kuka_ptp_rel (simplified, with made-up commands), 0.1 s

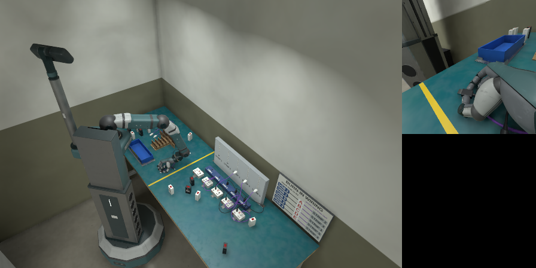R joints 62 93 68 78 -117, 163 -271 -2, -73 23 -65, 29 96 0, 7, tips 18 28 106, 19 55 108, 6 44 66. Torso joints 819. Base. Camera -1210 -834 1617, 75 14 -65, 20 -98 1

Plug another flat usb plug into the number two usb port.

GRIP(0.0)
SET_thumb({thumb_x 0.6, thumb_y 1.0, thumb_z 0.0})
SET_index({index_x 0.2, index_y -1.1, index_z -0.2})
SET_middle({middle_x 0.0, middle_y -0.2, middle_z -1.3})
